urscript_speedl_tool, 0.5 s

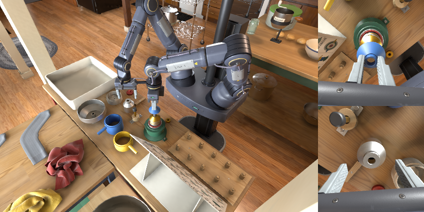R -187 779 825, 0 100 0, -100 0 0, 86. L -23 674 649, 0 100 0, 8 0 100, 22. Base. Camera 1670, 0 72 69, 100 0 0

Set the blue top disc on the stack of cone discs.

speedl(in_tool([-0.001, 0.000, 0.027, 0.00, 0.00, 0.00]), a=5) # right
rq_move(56) # right
speedl(in_tool([0.001, 0.000, 0.051, -0.01, 0.01, 0.00]), a=5) # left
rq_move(210) # left
set_base([0.000, 0.000, 0.000])
